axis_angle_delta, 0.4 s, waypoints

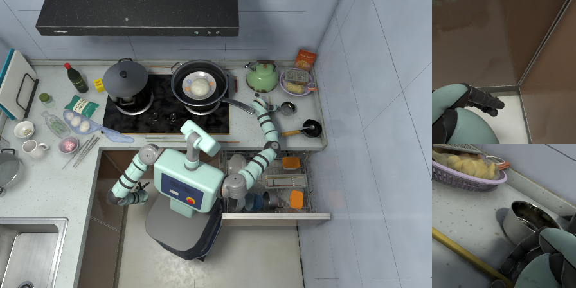R 754 -216 798, 30 9 -95, 42 -90 5, 5, tips 14 27 90, 15 52 92, 6 36 62. L 34 389 436, 79 8 -61, 48 -70 53, 81, tips 13 10 103, 18 -89 104, 3 -89 105. Base. Camera -290 -319 2390, 38 18 -91, 43 -90 0

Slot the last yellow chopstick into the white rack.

right position: 0.0 0.0 0.0; gripper: 0.0; thumb: 0.0 0.3 0.0; index: 0.1 -0.7 0.0; middle: -0.1 0.0 0.0
left position: 0.0 0.0 0.0
base: 0.0 0.0 0.0
